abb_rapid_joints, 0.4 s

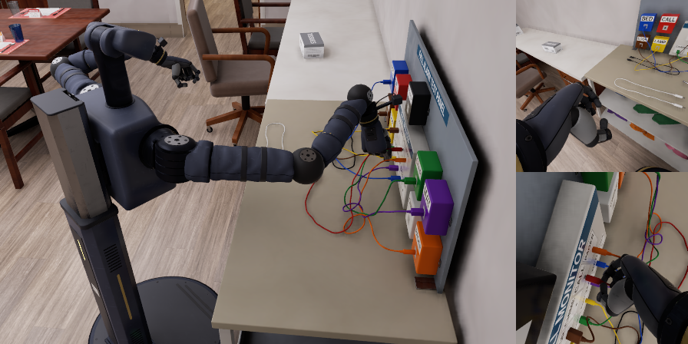R joints 80 46 -64 65 -126 94 -9, 696 -447 142, 75 -2 -66, -58 -50 -64, 0, tips 17 43 104, 19 57 106, 7 43 64, -10 41 58, -21 40 52. L joints 106 88 -86 132 90 -60 62, 435 253 225, 4 -50 -86, -100 -7 0, 13, tips 17 -27 107, 17 -67 107, 6 -43 74, -10 -40 66, -21 -39 59. Torso joints 594. Base. Camera -424 -1126 941, 53 63 -57, 75 -66 -4
T_ROB_R: MoveAbsJ [80.4,45.6,-64.5,65.1,-125.9,94.2,-8.8], vmax, fine, tool0;
T_ROB_R: g_MoveTo 0.0;
T_ROB_R: Set_thumb [16.7,42.8,104.0];
T_ROB_R: Set_index [18.7,56.8,106.5];
T_ROB_R: Set_middle [6.9,43.5,64.0];
T_ROB_R: Set_ring [-9.8,41.1,57.7];
T_ROB_R: Set_little [-21.4,39.9,52.3];
T_ROB_L: MoveAbsJ [106.3,87.6,-86.4,131.7,90.2,-59.9,62.4], vmax, fine, tool0;
T_ROB_L: g_MoveTo 13.3;
T_ROB_L: Set_thumb [17.0,-26.8,106.6];
T_ROB_L: Set_index [17.4,-67.2,107.4];
T_ROB_L: Set_middle [5.7,-43.0,73.7];
T_ROB_L: Set_ring [-9.6,-39.9,65.6];
T_ROB_L: Set_little [-20.9,-38.8,59.4];
Set_torso [594.0];
Set_base [0.0,0.0,0.0];

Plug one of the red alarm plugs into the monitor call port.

T_ROB_R: MoveAbsJ [80.9,44.4,-64.6,61.0,-126.2,92.5,-11.4], vmax, fine, tool0;
T_ROB_R: g_MoveTo 0.5;
T_ROB_R: Set_thumb [23.1,69.3,79.1];
T_ROB_R: Set_index [26.9,24.4,79.2];
T_ROB_R: Set_middle [6.9,44.4,63.4];
T_ROB_R: Set_ring [-9.8,42.0,55.9];
T_ROB_R: Set_little [-21.1,40.3,51.8];
T_ROB_L: MoveAbsJ [106.2,86.9,-86.4,131.6,89.8,-60.1,63.1], vmax, fine, tool0;
T_ROB_L: g_MoveTo 13.2;
T_ROB_L: Set_thumb [16.8,-26.7,106.6];
T_ROB_L: Set_index [17.4,-67.3,107.5];
T_ROB_L: Set_middle [5.7,-43.1,73.8];
T_ROB_L: Set_little [-21.3,-38.1,58.7];
Set_base [0.2,0.0,0.0];
